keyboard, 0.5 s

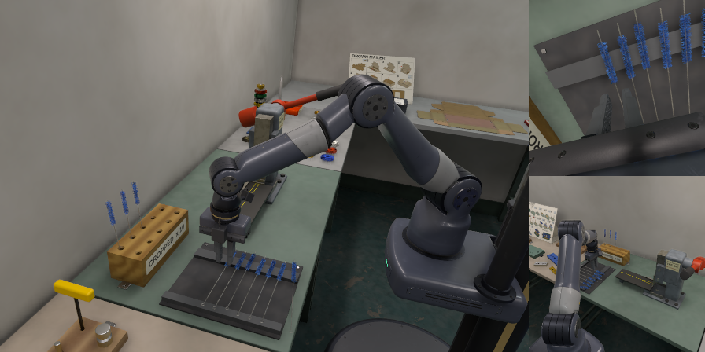R -58 610 735, 0 100 0, 96 0 -29, 18. Base. Camera 660, 3 46 89, 100 -6 0

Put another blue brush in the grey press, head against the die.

> f16
